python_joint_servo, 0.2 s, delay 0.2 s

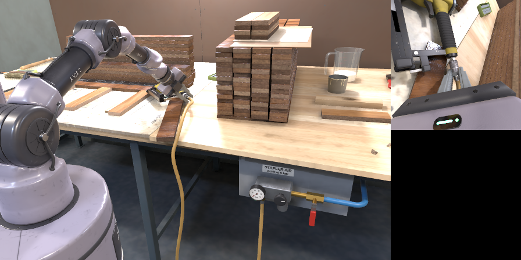R joints -51 64 56 -51 31 158, 579 552 817, 62 28 -73, 75 5 66, 19. Torso joints 17. Camera 154 -618 1259, 32 84 -43, 92 -39 -6
arm.servo_j([-0.892, 1.115, 0.985, -0.894, 0.540, 2.761])
arm.gripper.move(0.019)
torso.move(0.017)

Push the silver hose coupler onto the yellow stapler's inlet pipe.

arm.servo_j([-0.879, 1.090, 1.033, -0.867, 0.513, 2.755])
arm.gripper.move(0.000)
